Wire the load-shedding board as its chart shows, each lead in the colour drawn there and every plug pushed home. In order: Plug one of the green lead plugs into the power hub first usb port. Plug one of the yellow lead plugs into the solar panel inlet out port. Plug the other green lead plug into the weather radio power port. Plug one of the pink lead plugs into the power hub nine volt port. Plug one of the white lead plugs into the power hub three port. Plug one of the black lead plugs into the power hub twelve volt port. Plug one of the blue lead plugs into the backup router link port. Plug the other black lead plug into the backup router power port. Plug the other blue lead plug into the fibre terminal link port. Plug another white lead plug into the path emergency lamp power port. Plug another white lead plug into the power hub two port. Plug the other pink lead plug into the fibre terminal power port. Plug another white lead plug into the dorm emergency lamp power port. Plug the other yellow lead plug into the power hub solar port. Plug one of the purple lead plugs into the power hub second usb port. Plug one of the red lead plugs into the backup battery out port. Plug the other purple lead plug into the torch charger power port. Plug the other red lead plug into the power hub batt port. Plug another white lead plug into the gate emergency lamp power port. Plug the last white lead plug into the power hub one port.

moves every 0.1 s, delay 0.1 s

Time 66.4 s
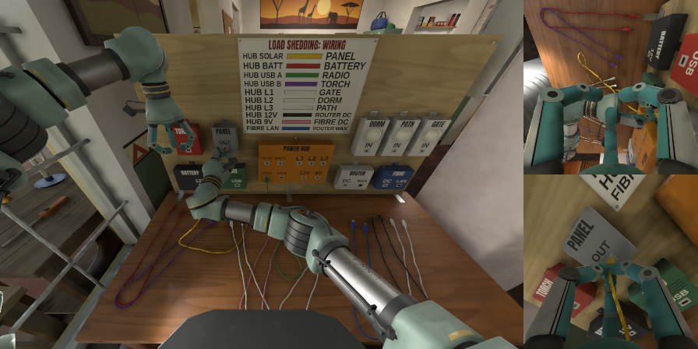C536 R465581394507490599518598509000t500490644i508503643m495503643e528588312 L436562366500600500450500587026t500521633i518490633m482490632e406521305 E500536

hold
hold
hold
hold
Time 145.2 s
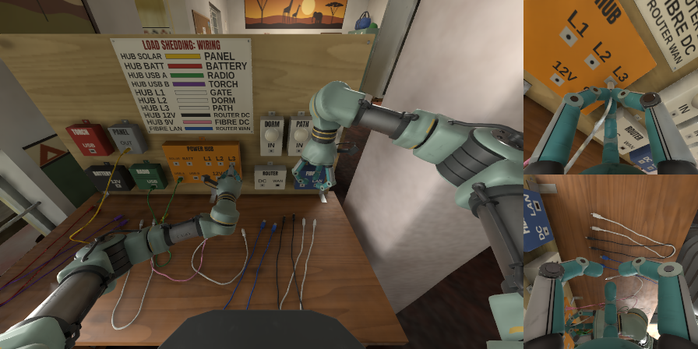C536 R540585355500600500450500413026t500479632i518510633m481510632e595538312 L471599392496497600518402498001t500509644i508496644m493496644e409600303 E500536

L498498510t500491495i487507492m513507492
L498497512t500490495i486508491m514508491
L497498513t500489495
L497498514t500489494i485509490m515509490
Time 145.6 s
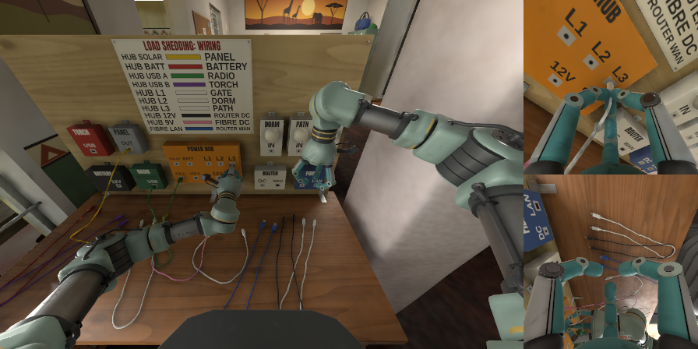C536 R540585355500600501450501413026t500479632i518510633m481510632e595538313 L471598394497497600518402498001t500509644i508496644m493496644e410599305 E500536

Li484509490m516509490
L498499507
L498499502
L498499499
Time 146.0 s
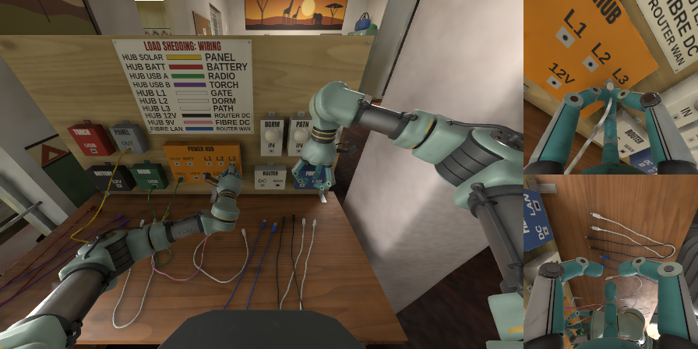C536 R540585356500600501450501413026t500479632i518510633m481510632e595539313 L471598395497497600518402498001t500509644i508496644m493496644e410599305 E500536

L499499497
L499499496
Lt500488494
hold
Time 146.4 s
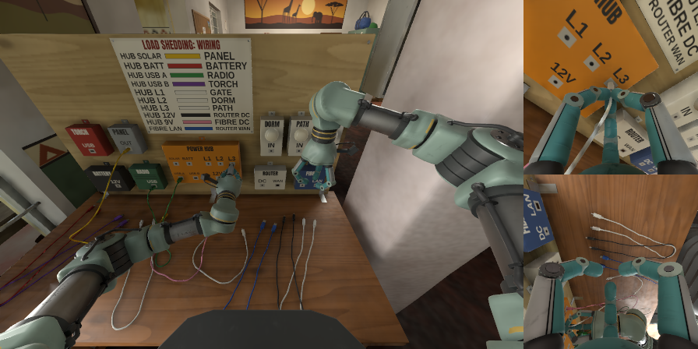C536 R540585355500600500450500413026t500479632i518510633m481510632e595538312 L470598393496497600518402498001t500509644i508496644m493496644e409600303 E500536

hold
Lm516509489
hold
Lt500491496i488507493m512507493
Lt500496498i493504496m506504496
R497503501500501500500t500498500i502501500m499501500 L500498500t500497498i495503497m505503497
R492510505500503500500 L500498501t500504500i502499499m497499499
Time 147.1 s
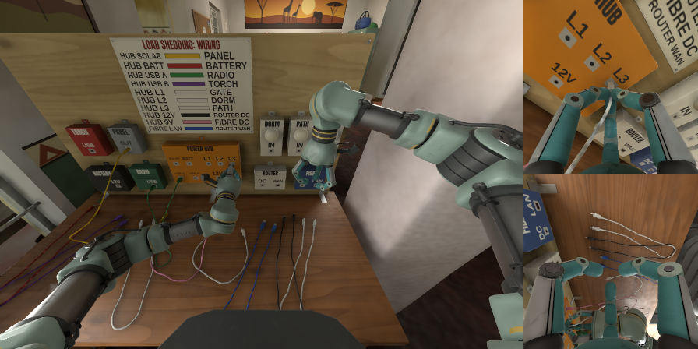C536 R540585355500600500450500413026t500479632i518510633m481510632e595538312 L470598392496497600518402498002t500509645i508496645m493496645e409600303 E500536

R486522511500505500500i501501500 L500498502t500512501i510494501m489494501
R480532517500507500500 Lt500514502i513492502m487492502
R475541521500509500500 L500496496m488493503
R472546523500511500500 L500492486m494496502
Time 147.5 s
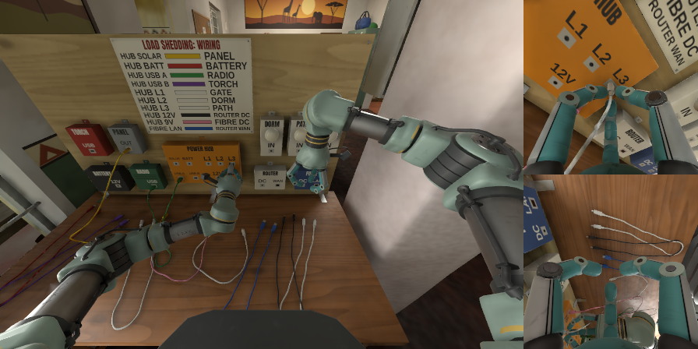C536 R535593359500600500445500417030t500477632i520511633m481511633e588545316 L470598393496497600518402498024t500521646i517490646m483490646e409599303 E500536

R471550524500511500500 L500485475
R473553523501510500500 L502476465500501500500m499500500e491499495
R477555521501509500500 L509473458500504500500e492499496
R482558518501507500500 L520476454499508500500e495500497
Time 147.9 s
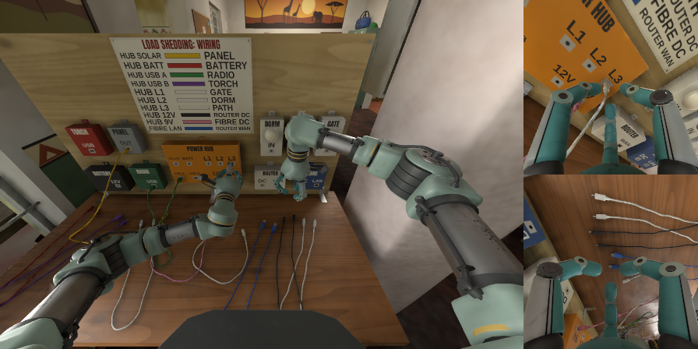C536 R526611368501600499435500424030t500477632i520511633m480511633e576557320 L471593385497497600518402498032t500524647i521488646m479488647e407600301 E500536

R488558514501505500500 L532484453499513500500e499502499
R494556510 L540490454499516500500e503502500
R499549507 L543494457499517500500e505502502
R500538504 L541495460499516500500
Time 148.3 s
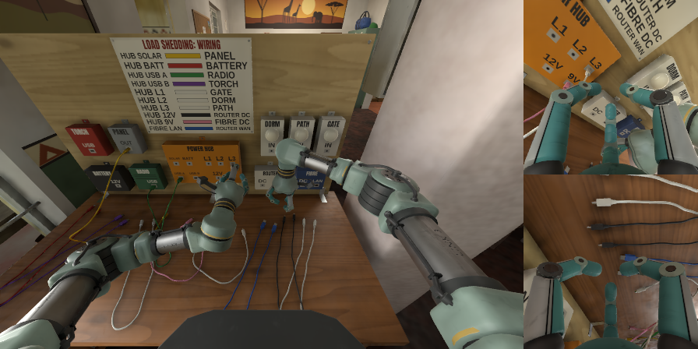C536 R522631373501600499431500428030t500477632i520511633m480511633e568569321 L482588369512499599518402497032t500524647i521488646m479488647e407601301 E500536

R501525502 L535496466499514500500
R500512500 L528497474499512499500
L519497482500508499500
hold
